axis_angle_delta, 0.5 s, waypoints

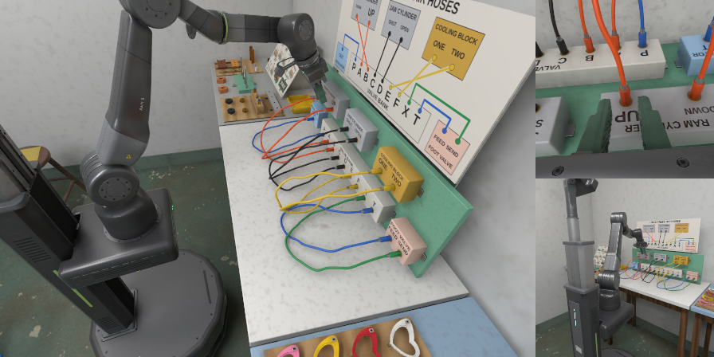R 713 92 1035, 43 -5 -90, 13 99 1, 25. Base. Camera 278 -635 1439, 24 70 -68, 94 -33 0

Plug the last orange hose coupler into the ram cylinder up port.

position: -9.5 1.1 2.9; rotation: -0.30 0.95 -0.05 1.2; gripper: 4.0
base: 0.0 0.0 0.0
